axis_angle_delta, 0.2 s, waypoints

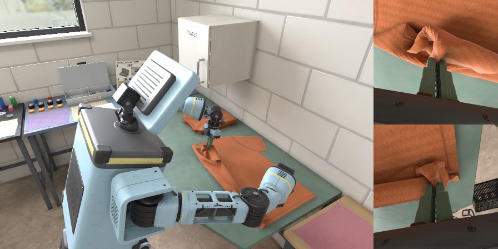R 558 -267 50, -39 -1 -92, 0 -100 1, 4. L 594 227 90, -19 0 -98, 0 -100 0, 4. Base. Camera -73 -733 950, 41 75 -52, 88 -48 -1

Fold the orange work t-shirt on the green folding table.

right position: -0.9 0.1 1.0; rotation: 0.52 0.85 0.03 0.3; gripper: 0.1
left position: -1.8 -0.2 2.4; rotation: -0.39 0.91 0.13 0.4; gripper: 0.1
base: 0.0 0.0 0.0
